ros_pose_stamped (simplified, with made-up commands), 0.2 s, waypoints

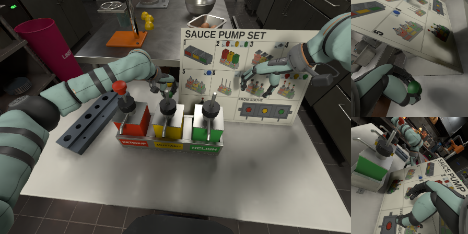R 539 -196 168, 0 1 -100, 49 87 0, 50, tips 12 8 104, 20 70 105, 5 70 105. L 629 88 47, 0 0 -100, -71 70 0, 26, tips 13 -19 104, 20 -58 105, 6 -57 105. Base. Head 6 41. Camera 190 8 479, 59 7 -80, 10 -100 -2
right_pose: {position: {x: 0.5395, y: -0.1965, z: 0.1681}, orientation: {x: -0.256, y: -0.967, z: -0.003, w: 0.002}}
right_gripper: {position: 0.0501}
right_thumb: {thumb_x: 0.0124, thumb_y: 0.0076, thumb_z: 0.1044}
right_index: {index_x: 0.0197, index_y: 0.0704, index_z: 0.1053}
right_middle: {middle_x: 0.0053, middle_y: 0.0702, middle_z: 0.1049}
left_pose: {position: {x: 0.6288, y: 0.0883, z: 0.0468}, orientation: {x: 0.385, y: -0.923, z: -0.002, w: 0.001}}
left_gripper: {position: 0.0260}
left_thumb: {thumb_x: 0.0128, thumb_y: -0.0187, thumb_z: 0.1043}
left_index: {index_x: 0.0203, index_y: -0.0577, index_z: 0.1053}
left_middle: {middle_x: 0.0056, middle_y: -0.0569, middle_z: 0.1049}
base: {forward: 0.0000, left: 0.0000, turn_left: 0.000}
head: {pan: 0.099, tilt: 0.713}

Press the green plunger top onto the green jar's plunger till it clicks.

right_pose: {position: {x: 0.5394, y: -0.1965, z: 0.1682}, orientation: {x: -0.256, y: -0.967, z: -0.003, w: 0.002}}
right_gripper: {position: 0.0500}
right_thumb: {thumb_x: 0.0126, thumb_y: 0.0070, thumb_z: 0.1044}
right_index: {index_x: 0.0196, index_y: 0.0703, index_z: 0.1053}
right_middle: {middle_x: 0.0052, middle_y: 0.0700, middle_z: 0.1050}
left_pose: {position: {x: 0.6290, y: 0.0879, z: 0.0881}, orientation: {x: 0.384, y: -0.923, z: -0.002, w: 0.001}}
left_gripper: {position: 0.0110}
left_thumb: {thumb_x: 0.0144, thumb_y: -0.0345, thumb_z: 0.1006}
left_index: {index_x: 0.0191, index_y: -0.0488, index_z: 0.1032}
left_middle: {middle_x: 0.0046, middle_y: -0.0493, middle_z: 0.1029}
base: {forward: 0.0000, left: 0.0001, turn_left: 0.000}
head: {pan: 0.099, tilt: 0.714}
